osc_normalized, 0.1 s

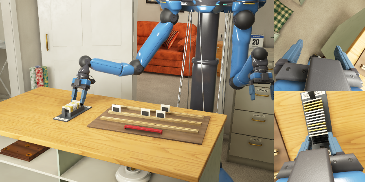R 532 -614 58, 44 -2 -90, -12 -99 -3, 49. L 411 344 147, 45 17 -88, 36 -93 0, 94. Base. Camera 1998 205 629, -91 -29 -30, -31 95 1

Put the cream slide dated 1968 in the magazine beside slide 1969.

[-0.001, 0.003, -0.015, -0.009, 0.000, 0.004, 0.06, 0.000, 0.000, 0.000, 0.000, 0.000, 0.000, -1.00, 0.000, 0.000, 0.000]
